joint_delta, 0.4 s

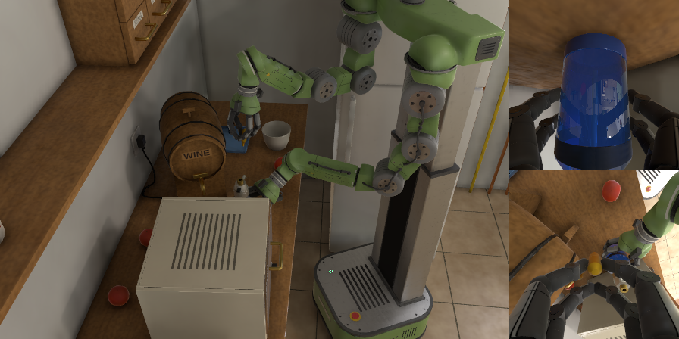R joints -14 -3 90 43 75 -164 -41, 537 -82 320, 19 6 -98, -62 78 -7, 12, tips 18 -13 146, 18 15 146, -18 5 145, -18 -5 145. L joints -36 -6 18 84 110 72 133, 580 41 84, 83 22 -51, -26 97 0, 79, tips 19 48 147, 18 -47 146, -18 -46 146, -18 46 146. Torso joints 816. Base. Camera 849 1197 1286, -20 -74 -65, -95 30 -4

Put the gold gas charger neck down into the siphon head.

R425714386315420593326488t500516492i500476489m500478487r500522487 L499509478513497498504485t500476497i502536494m502535493r502464492 T501 B500500500
